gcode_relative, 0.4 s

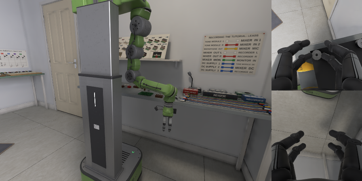R 36 -434 660, 0 0 -100, 98 22 0, 60, tips 18 -38 147, 18 38 147, -18 38 147, -18 -38 147. L 352 663 875, 15 55 -82, 96 -27 0, 33, tips 19 25 147, 18 -24 146, -18 -19 144, -18 19 145. Base. Camera -764 -577 1107, 87 42 -24, 44 -90 2

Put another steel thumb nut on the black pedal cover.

T2 G91 G1 X-2.6 Y-3.5 Z-1.6 A-5.9 B1.3 C13.1 S33.3
T2 M100 (middle) 0.0 -5.3 1.9
T2 M100 (ring) 0.0 3.8 0.8
